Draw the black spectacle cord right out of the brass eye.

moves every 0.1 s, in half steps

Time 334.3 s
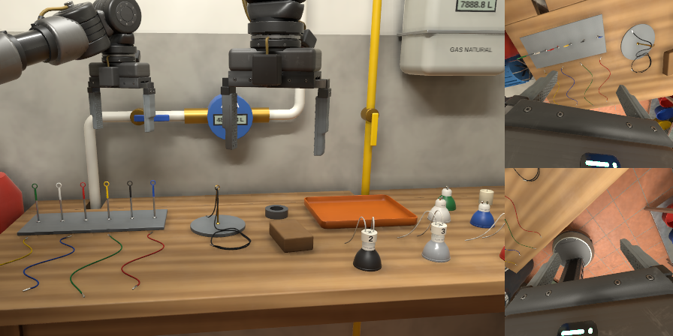C513 R507529398500600500594500467110e550448360 L435534476500600500594500467110e390504417

R500500500500500500490
R495504511503498500500
R488510531506496499479e488490528
R477520557508492499500e475482549
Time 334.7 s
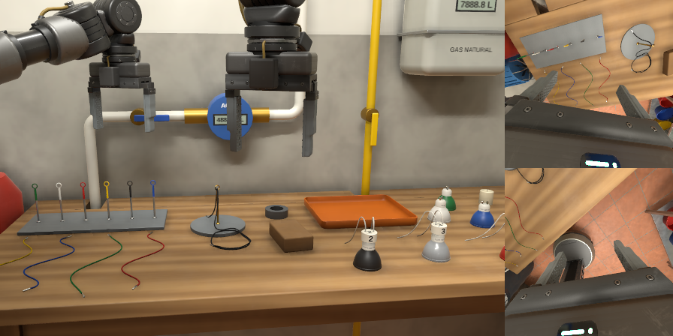C513 R505531401500600502595500469089e549448362 L435534476500600500594500467110e390504417

R468526580511490498490e462468564
R461532597511488498500e452484574
R459534606514486498490e448502573
R457538609514486498500
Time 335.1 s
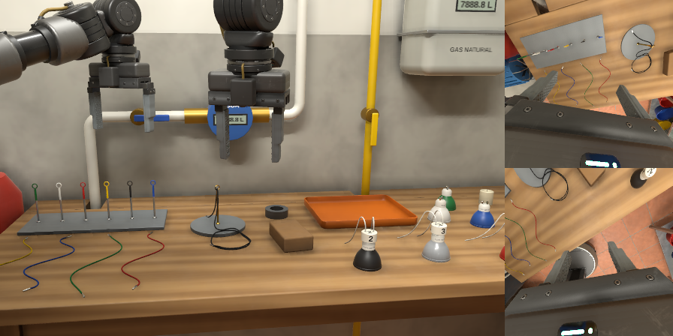C513 R498537421501599510597501477069e540445375 L435534476500600500594500467110e390504418

R459538610517486497489
R457538609517486497500
R457538609517484497490
R456540611517484497500e440530550
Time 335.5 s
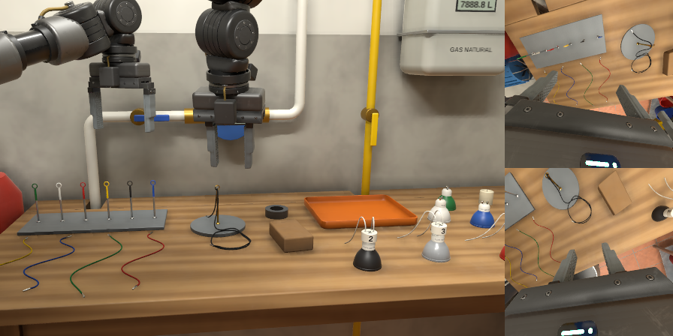C513 R490545442502598520599501487048e529451387 L435534476500600500594500467110e390504417

R457546609517486497490e433534550
R460552604516486499500
R464562599516486499500
R471570590514488498500
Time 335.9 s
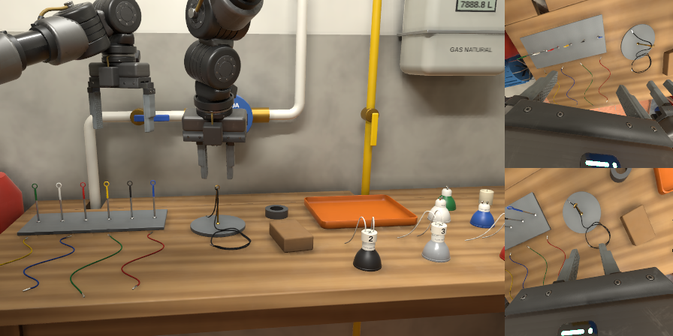C513 R482556462500596529600501497038e515459397 L435534476500600500594500467110e390504417

R478576575513490499500
R485570556510494500500
R492556536506496499497
R496534519
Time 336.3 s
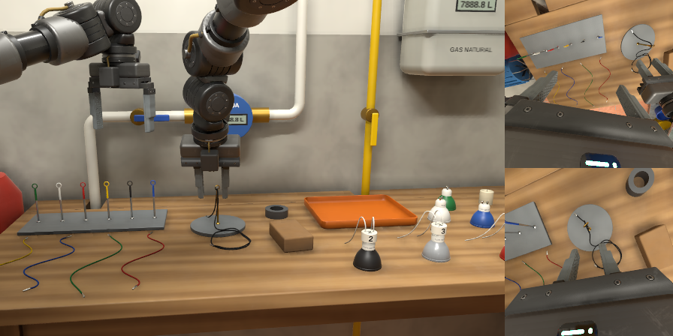C513 R480568472500594534600500501038e503470401 L435535476500600500594500467110e390504417

hold
R500504500
hold
hold
hold
